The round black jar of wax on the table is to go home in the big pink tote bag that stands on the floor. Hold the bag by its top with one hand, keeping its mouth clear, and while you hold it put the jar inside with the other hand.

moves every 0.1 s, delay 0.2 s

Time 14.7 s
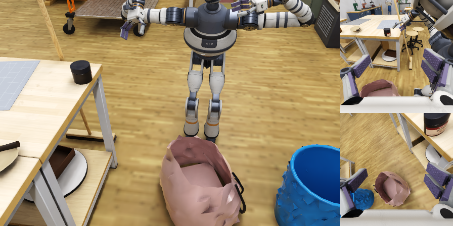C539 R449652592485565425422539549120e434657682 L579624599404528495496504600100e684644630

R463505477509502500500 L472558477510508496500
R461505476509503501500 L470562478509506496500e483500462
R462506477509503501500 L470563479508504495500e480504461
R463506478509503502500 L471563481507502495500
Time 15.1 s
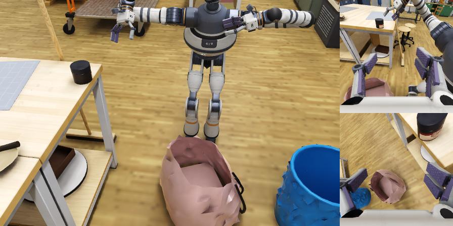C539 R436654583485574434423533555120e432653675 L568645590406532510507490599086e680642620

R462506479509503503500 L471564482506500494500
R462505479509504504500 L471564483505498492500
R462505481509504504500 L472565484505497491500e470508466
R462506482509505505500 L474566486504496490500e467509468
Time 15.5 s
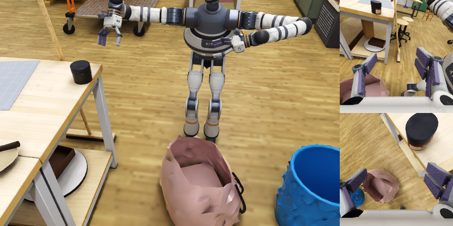C539 R421657574482582446425524561120e432647664 L556670583409537517509480597086e671644604

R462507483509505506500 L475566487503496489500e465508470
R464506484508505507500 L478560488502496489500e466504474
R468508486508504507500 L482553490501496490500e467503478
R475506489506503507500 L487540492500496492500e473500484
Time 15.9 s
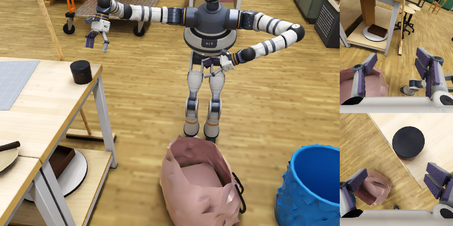C539 R406659567475587458427512568120e434641651 L545696578414548516503473596086e658648591

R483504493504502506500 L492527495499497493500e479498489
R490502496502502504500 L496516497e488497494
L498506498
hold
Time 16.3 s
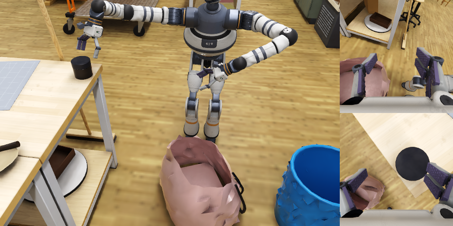C539 R397662563468588466429501571120e437638641 L540711575418556514497472596086e647650584

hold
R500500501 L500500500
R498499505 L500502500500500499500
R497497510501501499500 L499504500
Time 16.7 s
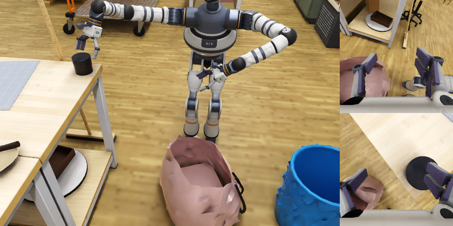C539 R396662563466588467430500571120e438638640 L540712575419557513496473596086e646650583

R494495519503503498500 L498508499501499498500
R493494527504504496500 L497512499501499497500
R491496534505505495500 L496515499501499496500
R491500534505505495500 L496515499501499496500
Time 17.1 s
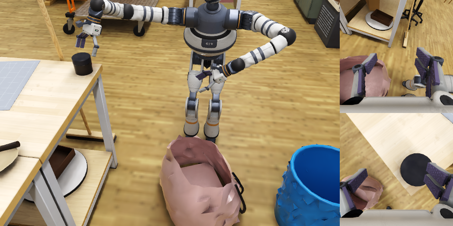C539 R395660568467589470432500573120e437638642 L540714574420559513495472596086e644649583

R489512526504504496500 L497513499501499497500
R488523516503503497500 L499509499500499498500
R488531503 L499504499
R489533494 L500500500
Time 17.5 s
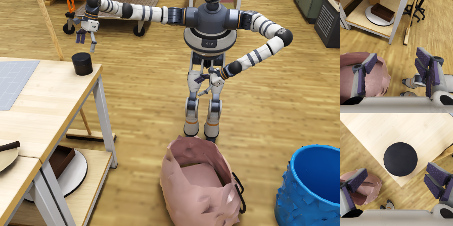C539 R391663580471593476436500577120e435639647 L538719574422562513493471595086e640650581

R490535490
R491534490499499500500 L501499500
R492530492
R492524494 L500500500
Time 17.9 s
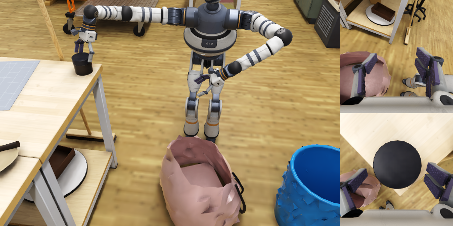C539 R386676578472593478437500577120e435643647 L538720574423562512492472596086e639649581

R494518496
R496512497
hold
hold
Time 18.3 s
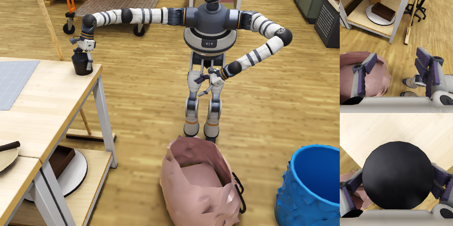C539 R384685576472593477436500577120e435645645 L538720574423562512492472596086e639649581

R500500500
hold
hold
R500500500500500500460
R500500500500500500460
R500500500500500500460
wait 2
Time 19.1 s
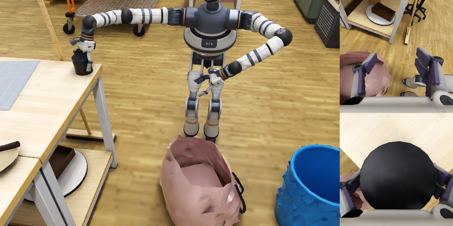C539 R383686576472593476436500577120e435646645 L538720574423562512492472596086e639649581

R500500500500500500460
R500501500500500500460
R500501500500500500490
R500497500500501500490 L499504500500500499500
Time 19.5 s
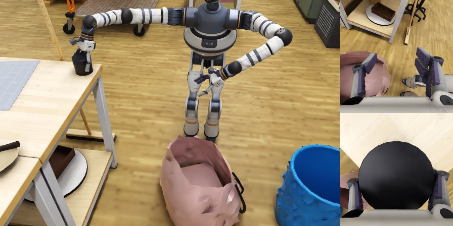C539 R383686576472593476436500577095e435646645 L538720574423562512492472596086e639649581

R499490500500501500490 L499511500501500497500
R502478499500500500500 L498523499501500493500
R507465499500498500500 L497538499502500489500
R517463497500494501500 L496550498502499486500
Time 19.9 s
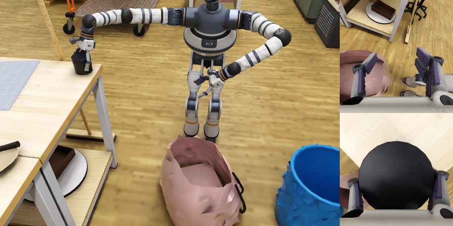C539 R383684576472593477437500577095e435645645 L538723574425564513492471595086e638649580

R530470494500489501500 L496557499501499484500e454512491
R542482491500484501500 L497559499500499484500e452515494
R551494490500482500500 L498559500499500484500e451518498
R554503490500481500500 L499555501499500485500e453518502
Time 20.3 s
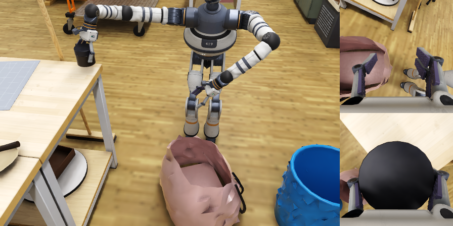C539 R391671574473592473429499570095e435641646 L536743574438577515486471595086e624653577

R555512491500482500500 L500552502499499487500
R554519492500483499500 L500547502498499488500
R552523493499484498500 L501544503498500489500
R547524495499485498500 L501538503498500490500
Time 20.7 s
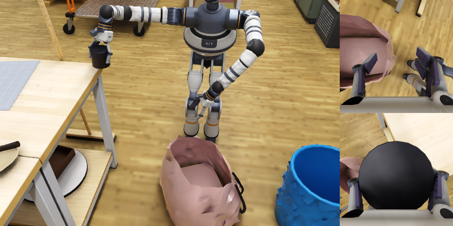C539 R412673570478592467414498551095e434644651 L536765574453587515481473594086e607662577

R540521497499487498500 L502531503499500492500
R532516498499490499500 L501523502498500494500
R522511499499494499500 L501516502499500495500
R513507499499496499500 L500509501
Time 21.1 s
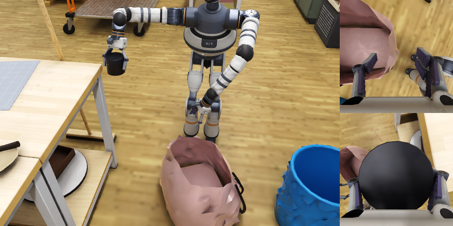C539 R430682568486591462406499534094e433647655 L536779575464592514478477595086e595671581

R506503500500498499500
hold
hold
hold
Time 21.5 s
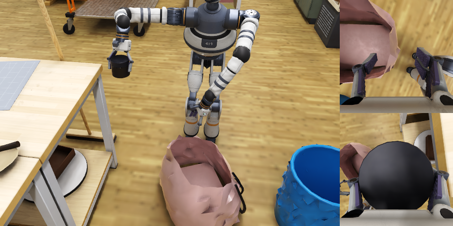C539 R434685568488591461405500530094e432648656 L536782576467594514477478595086e592674582

R500503500e500505499 L501504501
R500512500501500500500e499511498 L501512504501500500500e492506498
R500522500e499518498 L501521505e486511497
R500525500e499521499 L500526502e484516497
R500527500e498524500 L500528500e486520497
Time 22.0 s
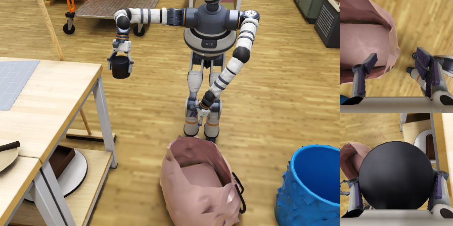C539 R434687568488592462405500530094e432649655 L536785577467593514477478595086e591675582

R500522500e499524500 L500523498e489517496
R500519500e499523499 L500520498e491515496
R500518501e499522500 L500520498e492516497
R500518501e499521500 L500519498e493516497
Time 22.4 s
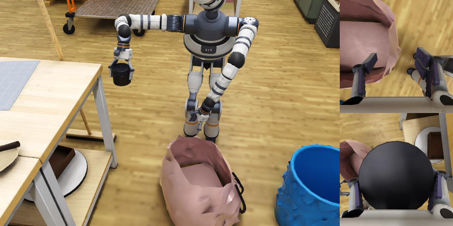C539 R434698568488592462405500530094e432659655 L536795577467593515477477595086e586682581

R500516500e499521500 L500517497499500500500e493514497
R500510500499500500500e500519499 L499512497e493508497
L499505497499500500500e494502499
hold
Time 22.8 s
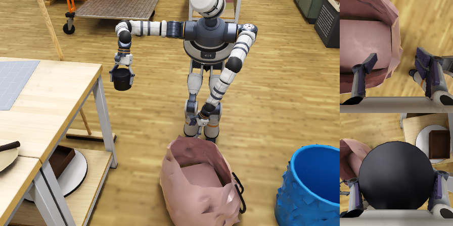C539 R434706568488592462405500530094e431667655 L536803576467593514477478595086e583688580

hold
hold
R500500500
hold
